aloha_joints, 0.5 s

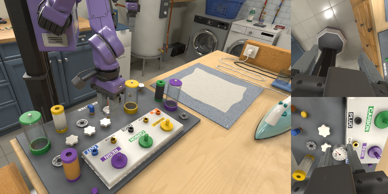R joints 150 20 -65 102 41 -60 -108, 262 -639 131, -1 1 -100, 67 -74 -1, 34. L joints 126 5 77 87 95 101 -136, 417 -75 247, 0 0 -100, 0 -100 0, 94. Torso joints 750. Base. Camera 244 -1115 509, 23 79 -56, 97 -22 8
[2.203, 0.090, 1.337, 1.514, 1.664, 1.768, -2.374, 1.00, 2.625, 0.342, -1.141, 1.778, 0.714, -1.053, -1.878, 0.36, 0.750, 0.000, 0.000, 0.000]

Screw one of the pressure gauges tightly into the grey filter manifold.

[2.203, 0.091, 1.337, 1.515, 1.665, 1.769, -2.375, 1.00, 2.527, 0.536, -1.099, 1.525, 0.706, -1.083, -1.847, 0.28, 0.751, 0.000, 0.000, 0.000]
